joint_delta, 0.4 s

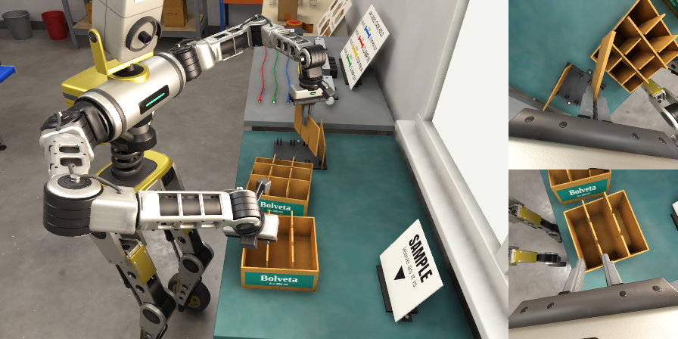R joints 103 44 -116 93 -53 58 -71, 463 -126 171, -8 49 -87, 96 26 6, 32. L joints 106 71 -101 108 -84 92 -10, 405 343 221, 0 0 -100, -72 -69 0, 3. Torso joints 454. Base. Camera 745 -724 875, -35 71 -61, 90 44 1

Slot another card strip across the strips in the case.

R403607580435642546334500 L476351521496518477805497
